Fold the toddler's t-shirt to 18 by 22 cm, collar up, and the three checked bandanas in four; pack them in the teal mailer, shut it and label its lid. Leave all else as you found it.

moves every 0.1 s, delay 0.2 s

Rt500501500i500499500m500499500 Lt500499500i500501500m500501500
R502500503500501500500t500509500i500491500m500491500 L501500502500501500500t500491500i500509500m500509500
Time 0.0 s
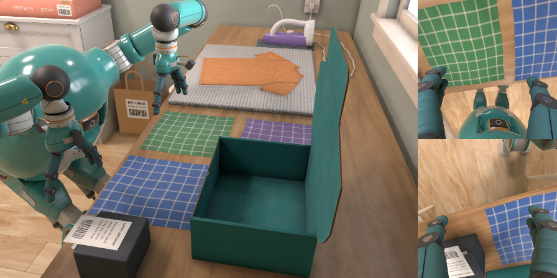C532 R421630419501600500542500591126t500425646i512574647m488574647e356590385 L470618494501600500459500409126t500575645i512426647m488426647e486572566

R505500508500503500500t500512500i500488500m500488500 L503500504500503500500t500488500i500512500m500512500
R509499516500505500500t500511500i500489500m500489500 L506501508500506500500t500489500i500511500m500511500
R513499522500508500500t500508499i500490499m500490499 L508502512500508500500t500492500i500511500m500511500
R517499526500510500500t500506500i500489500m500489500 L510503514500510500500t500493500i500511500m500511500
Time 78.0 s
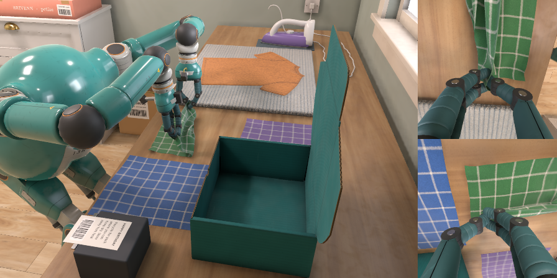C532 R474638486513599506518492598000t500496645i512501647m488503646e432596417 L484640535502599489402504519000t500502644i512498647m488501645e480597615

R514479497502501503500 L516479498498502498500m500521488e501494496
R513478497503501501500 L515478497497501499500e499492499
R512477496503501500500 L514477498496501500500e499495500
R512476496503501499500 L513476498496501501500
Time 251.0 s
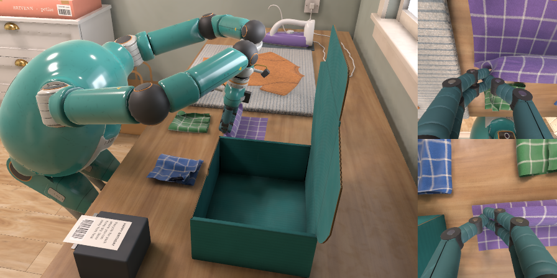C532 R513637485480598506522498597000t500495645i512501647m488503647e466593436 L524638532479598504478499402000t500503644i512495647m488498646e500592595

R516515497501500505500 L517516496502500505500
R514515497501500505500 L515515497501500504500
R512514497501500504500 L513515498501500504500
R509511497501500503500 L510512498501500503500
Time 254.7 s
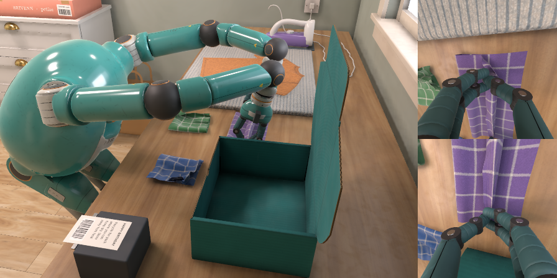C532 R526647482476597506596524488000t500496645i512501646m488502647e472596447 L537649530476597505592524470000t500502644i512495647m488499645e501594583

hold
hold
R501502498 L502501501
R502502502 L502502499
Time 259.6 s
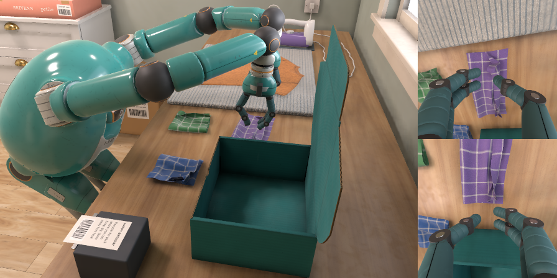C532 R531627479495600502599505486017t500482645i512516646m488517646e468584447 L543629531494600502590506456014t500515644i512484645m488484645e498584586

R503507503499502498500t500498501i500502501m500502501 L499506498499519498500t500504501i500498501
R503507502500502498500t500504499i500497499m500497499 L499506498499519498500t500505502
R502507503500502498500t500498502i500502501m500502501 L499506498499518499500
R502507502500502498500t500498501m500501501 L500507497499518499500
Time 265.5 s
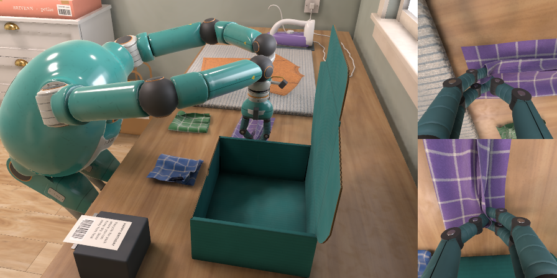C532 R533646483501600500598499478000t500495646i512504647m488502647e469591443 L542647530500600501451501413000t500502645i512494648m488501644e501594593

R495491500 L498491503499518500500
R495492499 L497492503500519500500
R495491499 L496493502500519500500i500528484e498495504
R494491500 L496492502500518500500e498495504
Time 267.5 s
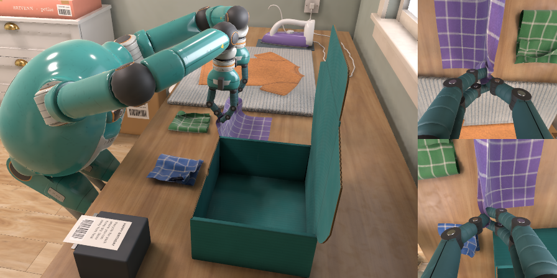C532 R506625487500600500598500478000t500495645i512504647m488502647e457578431 L518628536501600499402501521000t500502645i512494648m488501644e497587607

R482497499 L485497504
R487498498 L489499503
R493499497
L499501503
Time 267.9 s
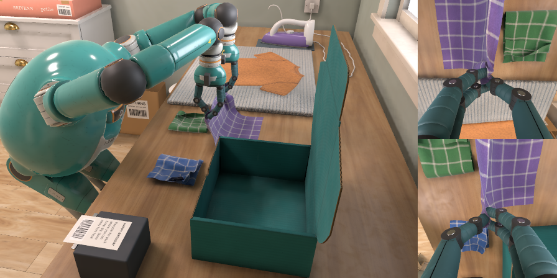C532 R498623488500600500597500478000t500495645i512504647m488502647e454576428 L511626537501600499402501522000t500502645i512494648m488501644e496586609

hold
hold
R500501500 L501501500
R501501503 L500502497
L500502498501500500500
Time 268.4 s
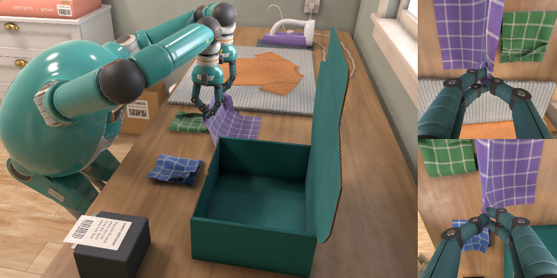C532 R498623488500600500597500478000t500495645i512504647m488502647e454576428 L511626537500600499402501522000t500502645i512494648m488501644e496586609

hold
R500500500
hold
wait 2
R503503499 L502502500500500501500e499497500
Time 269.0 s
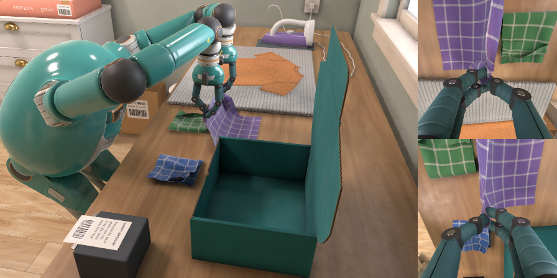C532 R498623489500600500597500478000t500495645i512504647m488502647e454576429 L511627536500600500402500522000t500502645i512494648m488501644e496586608

R507505499501500501500 L505504499501500502500e500499499
R511508498501500503500 L509507499501500503500
R514511498501499504500 L511510498501500504500
R517513497501500504500 L514512498501500504500
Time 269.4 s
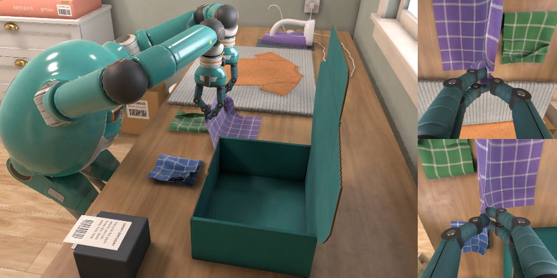C532 R501625488498600501597502478000t500495645i512504647m488502647e456577430 L512628536498600501402498522000t500501645i512494648m488501644e496586607

R518513497501500505500 L515513498501500504500
R518513497501500505500 L517513497501500505500
R518513496501500505500 L518513497501500505500
R518513496501500505500 L517513496501500505500
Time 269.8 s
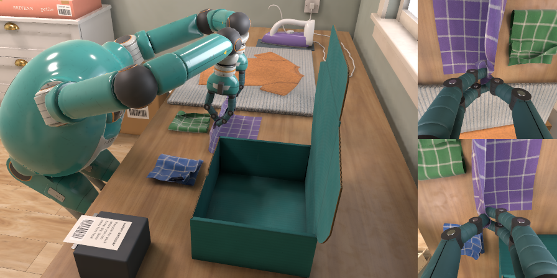C532 R508631487490599502597510478000t500495645i512504647m488502647e461582434 L519634535490600502403490521000t500501645i512494648m488501644e499590603

R517515496501500505500 L516514496501500505500
R516516496501500504500 L515515497501500505500
R516517496501500504500 L514516497501501505500
R515517497501500504500 L514516497501501504500
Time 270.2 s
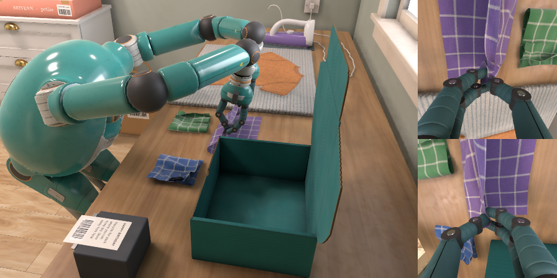C532 R515637485483598504596518478000t500495645i512504647m488502647e466587439 L526640533483598504404482521000t500501645i512494648m488501644e501594596

R514517497501500505500 L515516497501500504500
R513516496500500504500 L514514497501500504500
R513515497500500503500 L512514497501500504500
R510512498501500502500 L509511498
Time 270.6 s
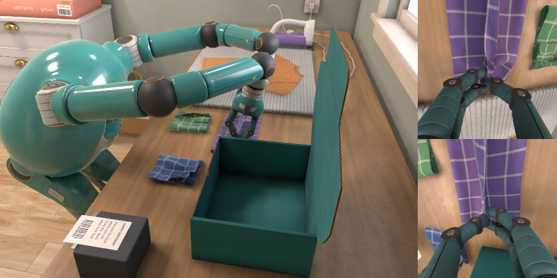C532 R522644484476597505594525478000t500495645i512504647m488502647e470593445 L532647532476597506405475521000t500501645i512494648m488501644e502598589

R506508499501500502500 L506507499500500501500
R503503499 L503503500
L501501500
hold
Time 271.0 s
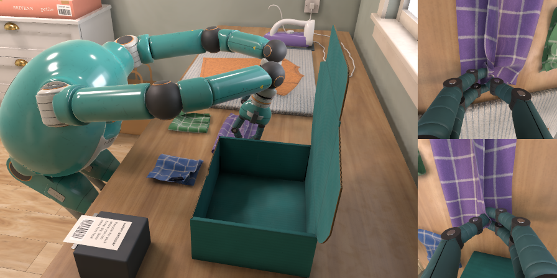C532 R525648483473596506594528479000t500495645i512504647m488502647e473596449 L535650531473596506406473521000t500501645i512494648m488501644e502601585

hold
R501501499499500499500t500530480i500474485m500475485 L501500500500500499500t500472481m500517490
R503501499499500498500t500520487i500483490m500484490 L503501500500500498500t500482487i500519489m500509494
R505501499499500497500t500501497i500501497m500502497 L505502500499500497500t500502497i500501496m500493500
R506502498499500496500t500487500i500514499m500515499e498496498 L506502500499500496500t500517501i500488499m500482503
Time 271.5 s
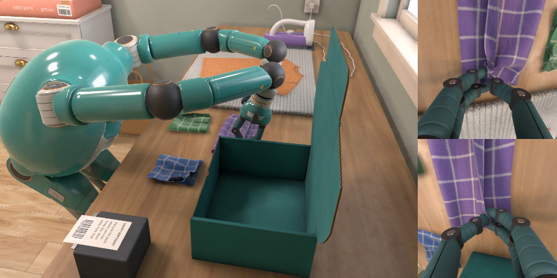C532 R525648483474596505594526478000t500495645i512504647m488502647e472596449 L535650531475597506406474521000t500501645i512494648m488501644e502601585

R506502497499499495500t500484501i500516500m500518500e498494497 L508502500499500496500t500519502i500486500m500482503
R508501497499499495500t500484502i500515501m500516501 L509502500499500495500t500518502i500486500
R509501497499500495500t500493501i500506501m500507501 L510501500499500495500t500507501i500494500
R510502496499500496500t500499500i500501500 L511501501499500495500t500501500
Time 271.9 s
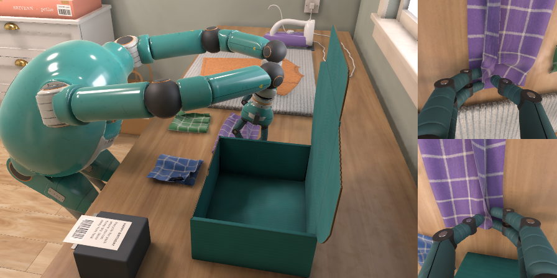C532 R528648482481598504596519479020t500481645i512518647m488518646e472595448 L539651531481598504404480521019t500519646i512482647m488484647e503601586

R510501495500500496500m500499500 L511500501499500496500
R510499495499500495500 L511499501499500496500i500501500
R509496495499500495500 L510497501499500495500
R507493497499500495500 L508493502499500495500
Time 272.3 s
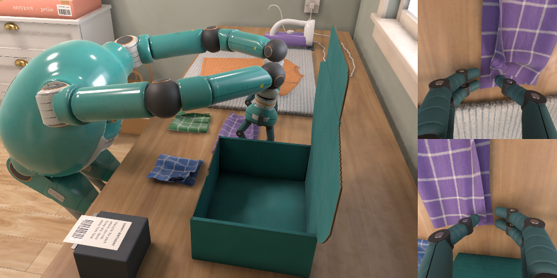C532 R533649480487599503597513478023t500480645i512519647m488520647e472595448 L544651531487599503403487522022t500521646i512480646m488481647e502600587

R504486498 L505485502499500496500
R500478499499500498500 L501478502
R494470501 L493470502500500499500
R487465504500500499500 L486465502e495478506
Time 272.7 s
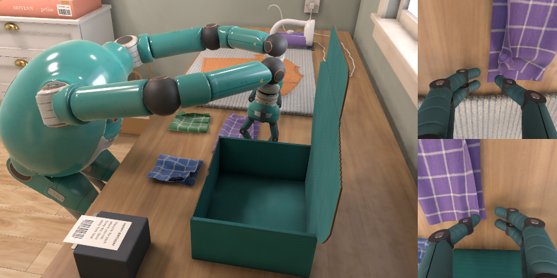C532 R535643479492600501597508478022t500480645i512519647m488519647e471592448 L546645532493600502403493522022t500520646i512481646m488481647e502597588

R482466507 L480466500
R481471508 L478472499
R488483505 L486484499
hold
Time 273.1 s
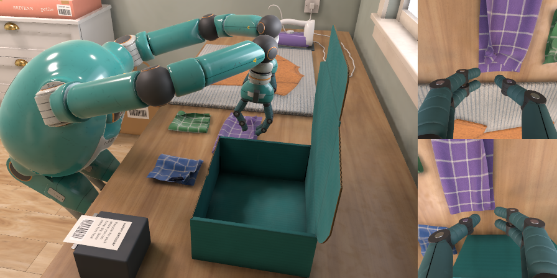C532 R528629481494600501597506478022t500480645i512519647m488519647e467584445 L539631532493600502403493522022t500520646i512481646m488481647e500589591

L500500500
hold
Rt500496500i500504500m500504500 Lt500496500i500504500m500504500
R498500499500497500500t500495500i500505500m500505500e497496498 L499502499500497499500t500496499i500502500m500504499
